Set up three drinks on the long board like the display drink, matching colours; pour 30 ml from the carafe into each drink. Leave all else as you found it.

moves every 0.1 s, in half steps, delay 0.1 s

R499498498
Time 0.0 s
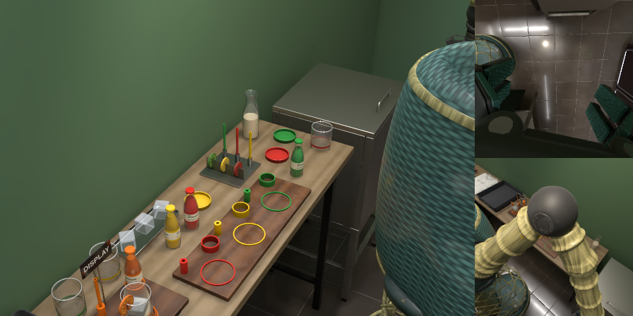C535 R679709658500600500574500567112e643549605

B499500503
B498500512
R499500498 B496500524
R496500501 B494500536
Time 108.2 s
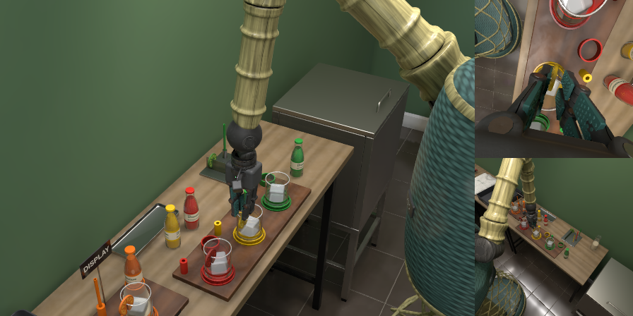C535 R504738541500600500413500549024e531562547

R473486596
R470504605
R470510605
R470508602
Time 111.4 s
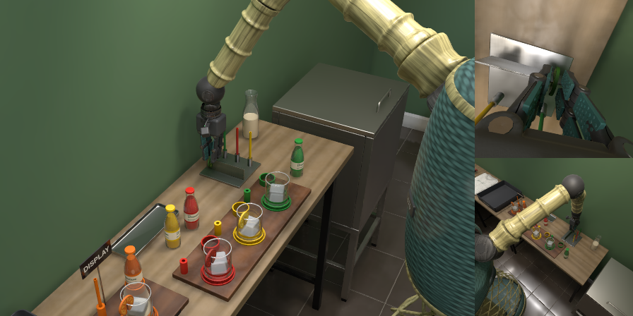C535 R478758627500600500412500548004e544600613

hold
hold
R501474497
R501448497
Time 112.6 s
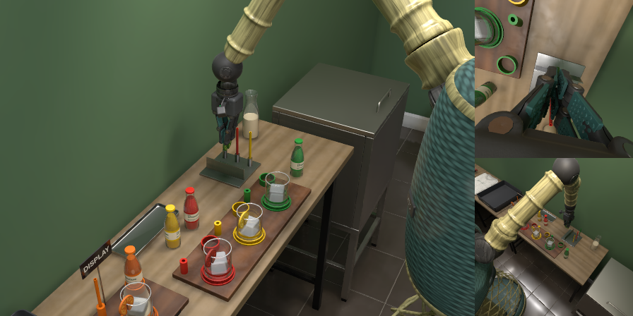C535 R495731608499600500412499548003e556570600

R572492420
R570492419
R572492417499502498500
R570494419
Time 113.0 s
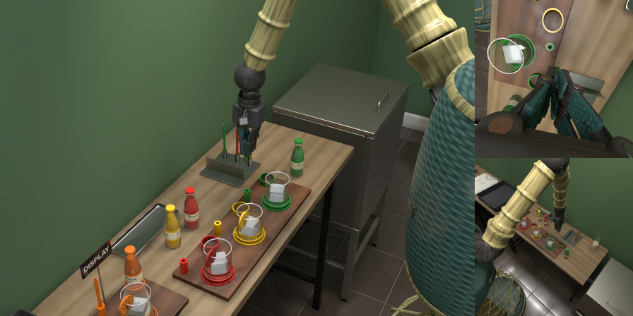C535 R511730591499600500413499549003e555560587

R568500422
R564510430
R541524453
R519534478
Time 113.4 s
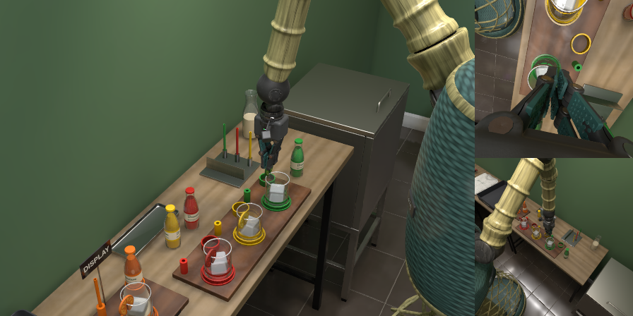C535 R524732577500600501413499549003e549557574

R506526494
R502510499
hold
hold
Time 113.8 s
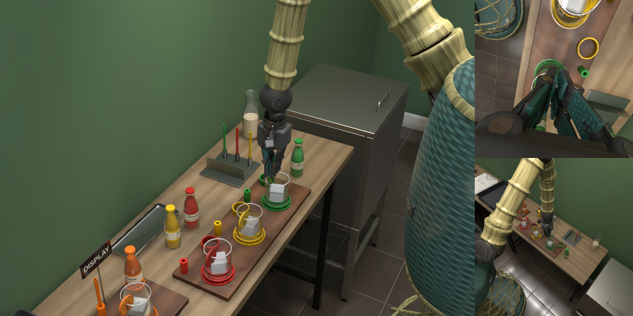C535 R525735576500600500413500549003e546559574

R501510497
R499522498
R500530500
R500530500
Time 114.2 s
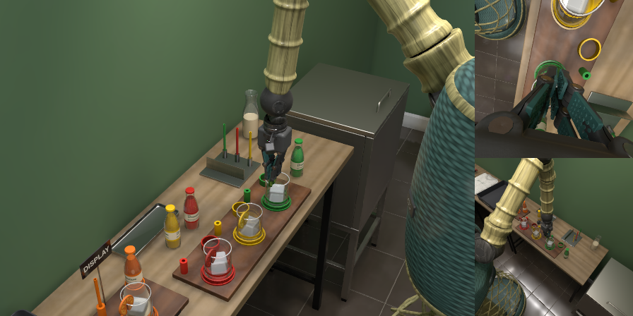C535 R525739576500600500413500549003e542562573

R502528499
R499524498
R499514498
R500504500
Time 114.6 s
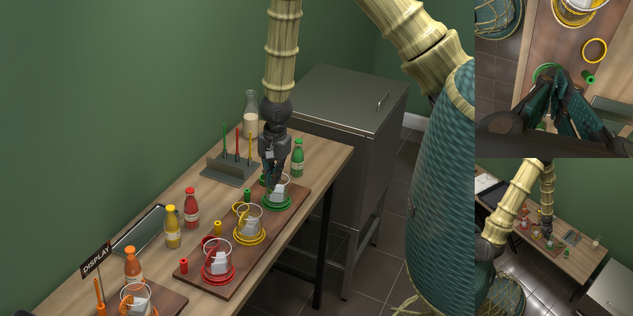C535 R525744576500600500413500549003e537567572

hold
hold
R500500500500500500512
hold
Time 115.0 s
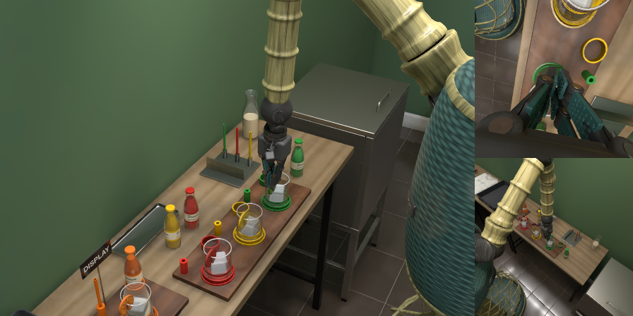C535 R525744576500600500413500549004e537567572

hold
R501498497
R501494497
R500474500
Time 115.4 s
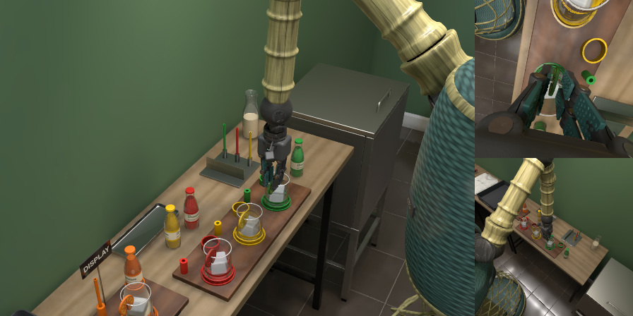C535 R525744576500600500413500549018e537567572

R497452507500500500508
R491442533
R481444561
R473462586
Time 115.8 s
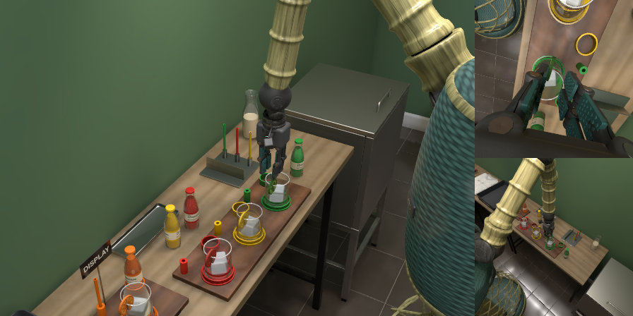C535 R523733583500600500413500549026e551559580

R468482599
R467492605
R466490603
R467490602
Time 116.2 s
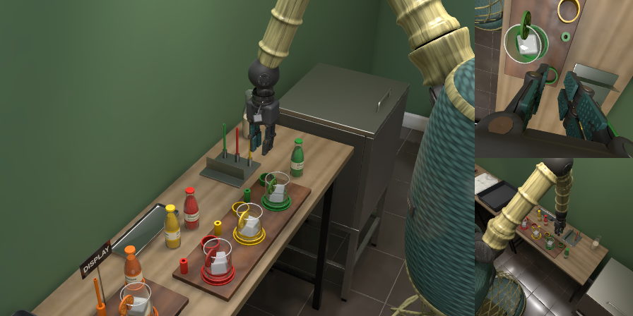C535 R515730605500600499413501549026e565562599

R467490602503500501500
R468496599
R470502591
R479520562
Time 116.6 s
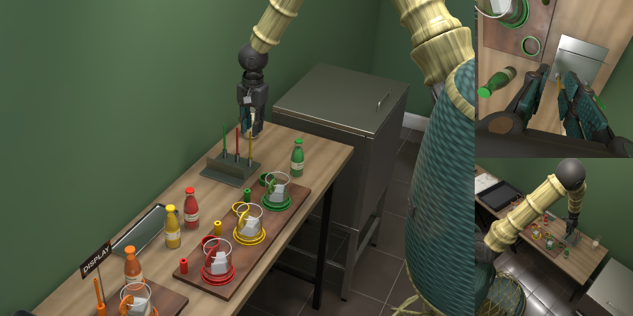C535 R508729626500600499413500549026e572570612

R490532528
R496524508
hold
hold
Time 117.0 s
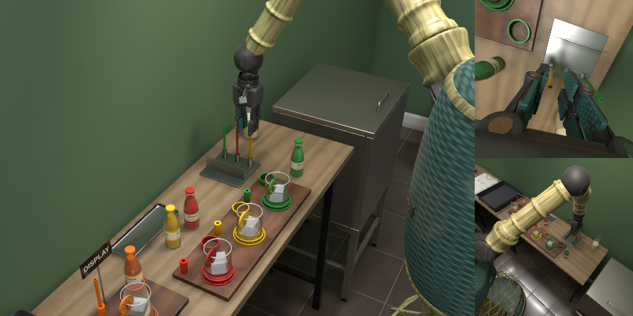C535 R507734631500600500413500549026e570575614

hold
R502518496
R502538496
R502546496
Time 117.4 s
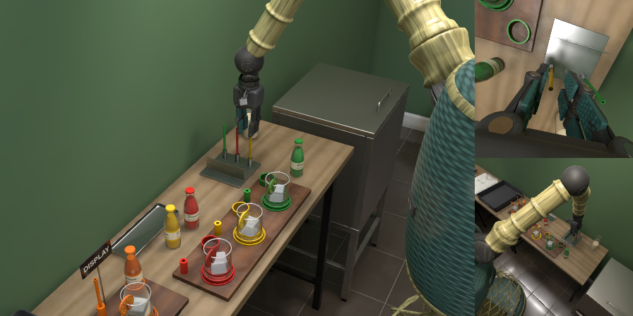C535 R507737630500600500413500549026e568577614

R501542497
R501526497
R501510497
R501500497
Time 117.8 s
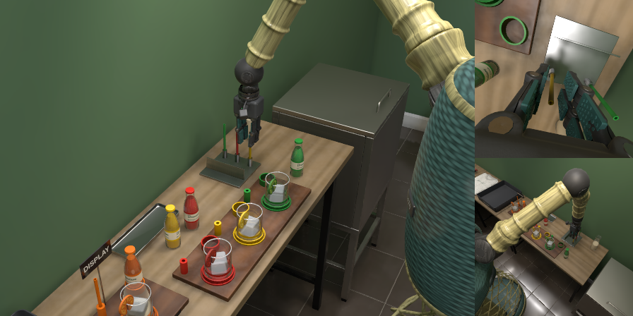C535 R507744630500600500413500549026e564581615

hold
hold
R500500500500500500474
hold
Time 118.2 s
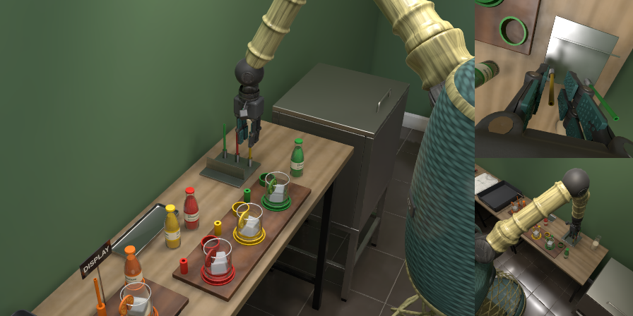C535 R507744630500600500413500549026e564581615

hold
hold
hold
hold
R501476497
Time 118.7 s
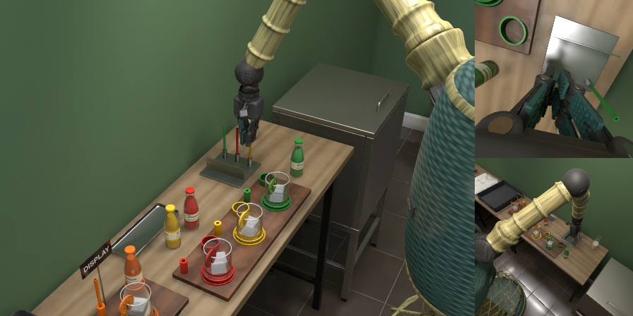C535 R507744630500600500413500549006e564581615

R501450497
R500424493
R498412482
R488422457
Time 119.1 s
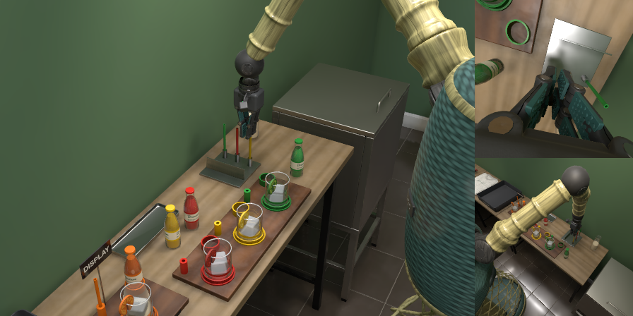C535 R507732629499600500413499549006e572571612

R481442429
R474470411
R472490401
R472502398
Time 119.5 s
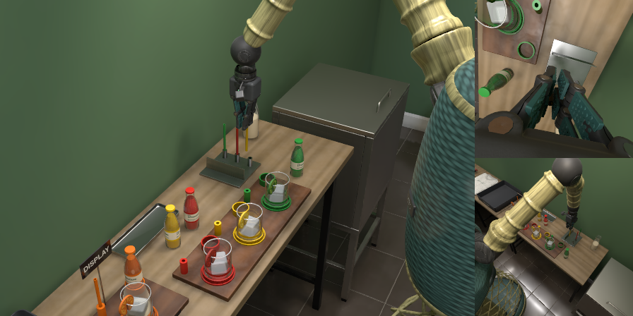C535 R503722614500600501413500549006e566563600

R472502398
R473502400
R473502400
R473502400
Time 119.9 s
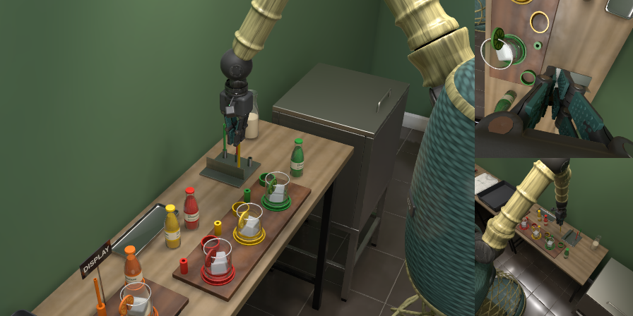C535 R497722592500600501413500549006e555560586

R470502399
R472502398
R475502399
R473500400
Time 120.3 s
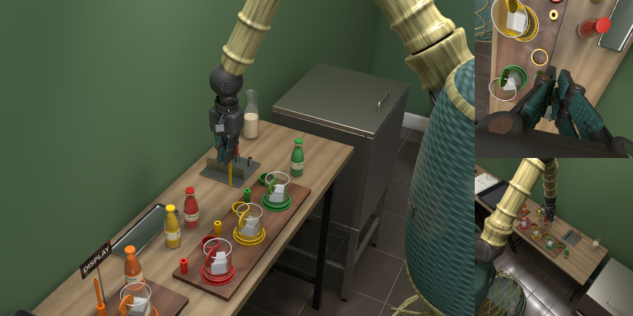C535 R491723570500600501413500549006e545558570

R472502401
R473510407
R477520416
R485532445
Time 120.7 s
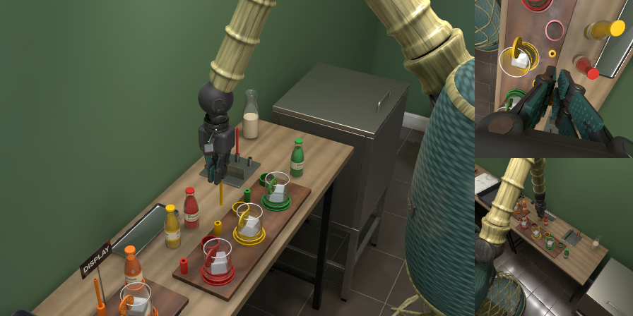C535 R485725549500600501413500549006e536560555

R493534476
R498524494
R500508500
hold
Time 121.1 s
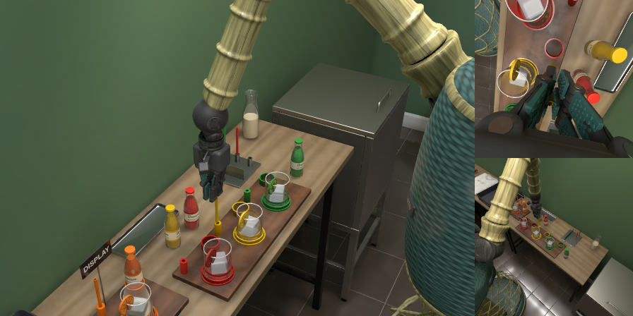C535 R484731544500600500413500549006e532563552

hold
hold
R502502503
R506506506
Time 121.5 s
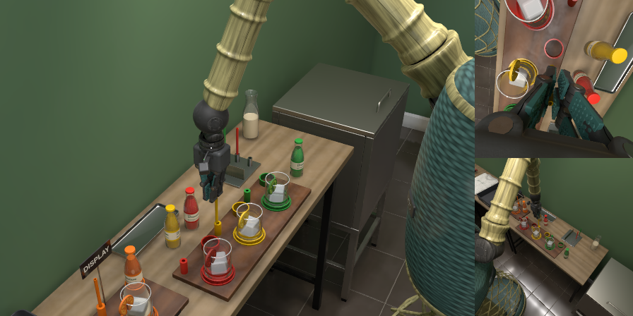C535 R484731544500600500413500549006e532563553

R505508504
R503508501
R499508498
R500508500
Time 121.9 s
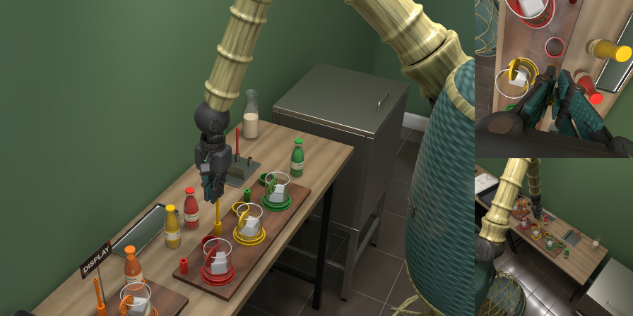C535 R485732544500600500413500549006e530564553

R500506500
hold
hold
hold
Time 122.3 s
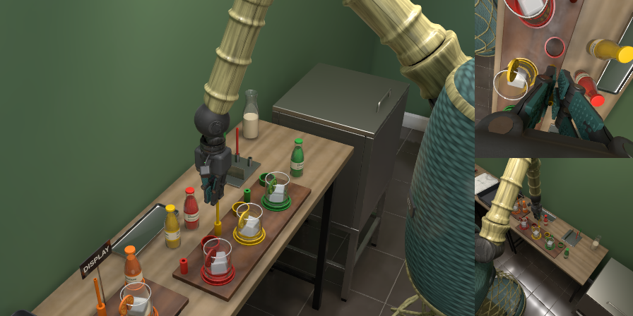C535 R485734545500600500413500549006e530565553

R502516499
R502534499
R500540500
R500534500
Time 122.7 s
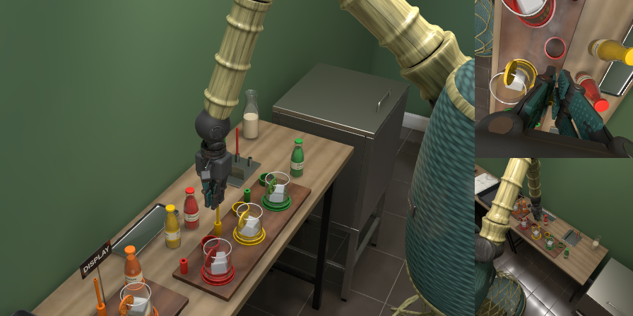C535 R485739545500600500413500549006e526569552

R500520500
R502506499500500500515
hold
hold
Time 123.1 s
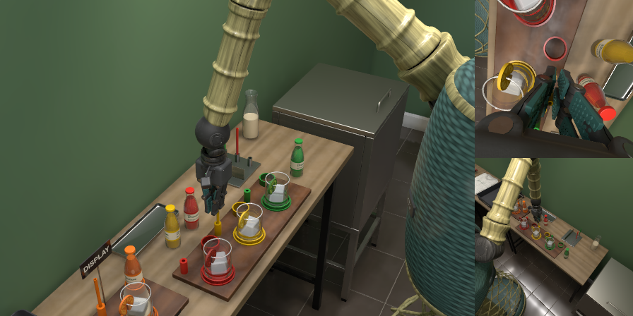C535 R485742544500600500413500549022e524571551

hold
R500496500
R500476500
R499452503500500500504
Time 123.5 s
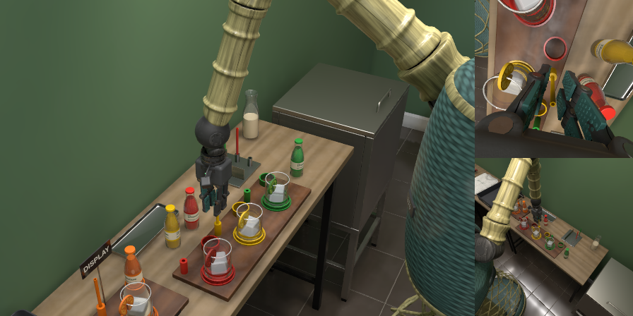C535 R485740545500600500413500549022e526569552

R501434519
R503430539
R502454571
R502484595
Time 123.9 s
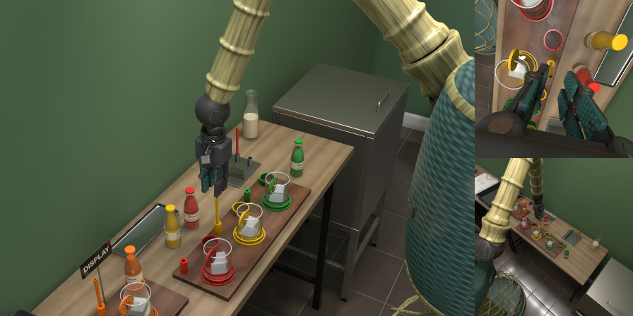C535 R485727553500600500413500549026e537561561

R501500605
R501500608
R504500606
R503498604501500502500
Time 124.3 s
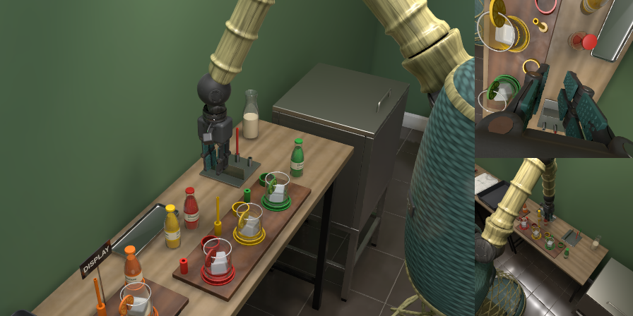C535 R485727576500600500413501549026e544564579

R503498604
R501500605
R502500603
R503500604
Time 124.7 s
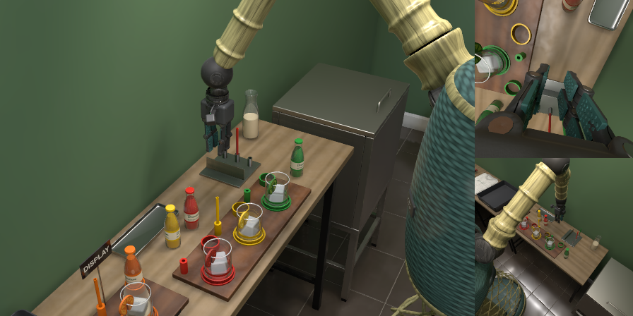C535 R485727599500600499413500549026e552569595

R503498604
R503498604
R502498603
R502500603
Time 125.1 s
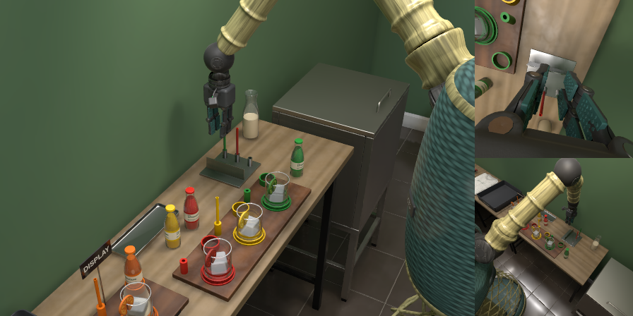C535 R486727623500600499413500549026e560575608

R502506600e529538550
R503514590e520542544
R502528557e503538529
R500534524e488530515
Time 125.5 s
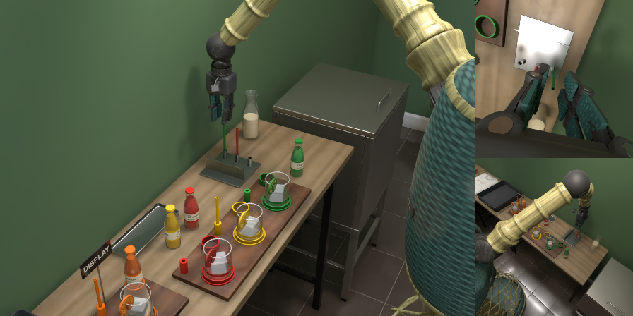C535 R486730641500600499413500549026e564584618

R499524506e488516503
Re494504499
hold
hold
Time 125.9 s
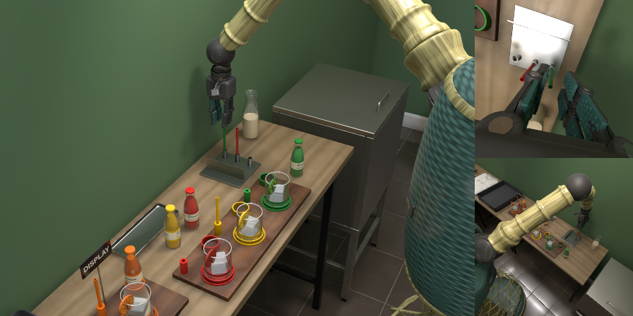C535 R486733642500600500413500549026e563586618

hold
R500502500
R500502500
R499500498
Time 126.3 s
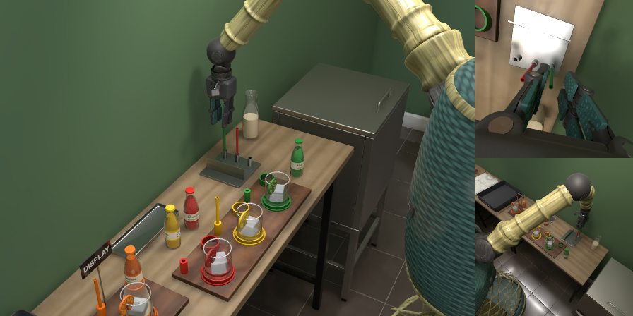C535 R486734642500600500413500549026e563586618

R501498497
hold
hold
R500500500
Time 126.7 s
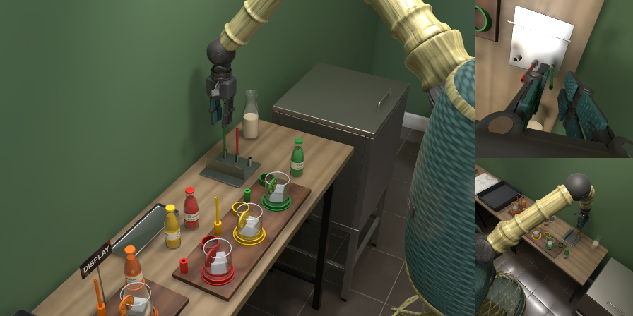C535 R486734642500600500413500549026e563586618

R499510498
R499526496
R502540496
R502544499
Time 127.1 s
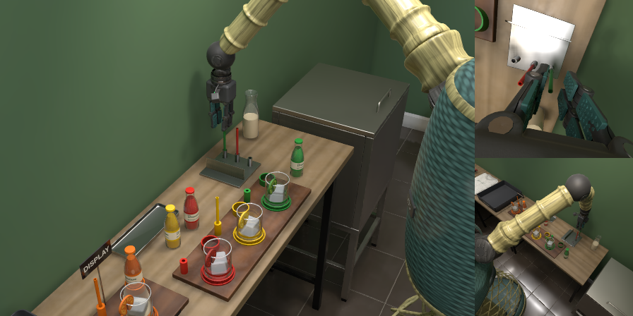C535 R486739642500600500413500549026e560589619

R500536500
R499518498
R501504497
hold
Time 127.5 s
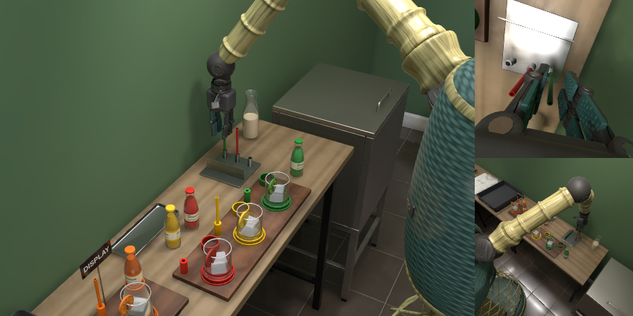C535 R486744642500600500413500549026e558593619

R501498497500500500474
hold
R500500500
hold
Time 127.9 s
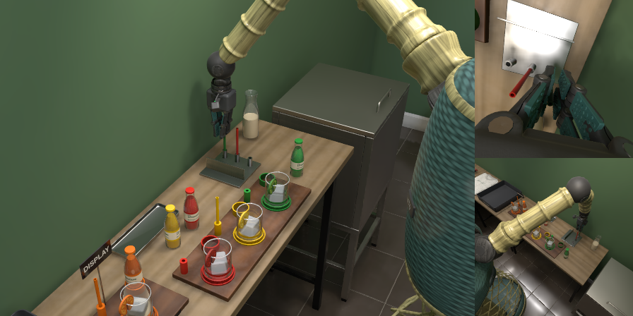C535 R486744642500600500413500549007e558593619

hold
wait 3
R501496497
hold
hold
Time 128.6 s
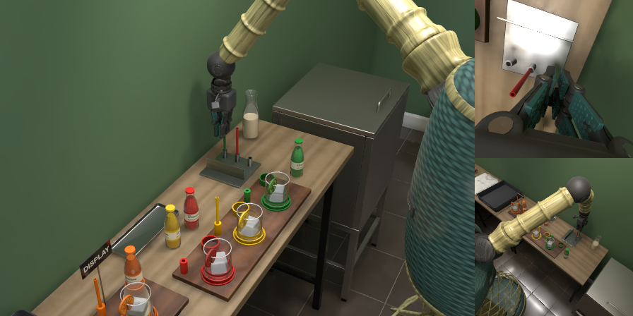C535 R486744642500600500413500549006e558593619

hold
R501476497
R501452497
R503426493
R506416484
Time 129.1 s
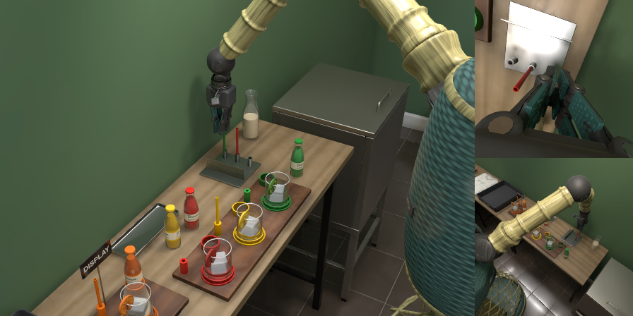C535 R486738642500600500413500549006e562587618

R511420459
R518440434
R523466417
R525488406e494456458
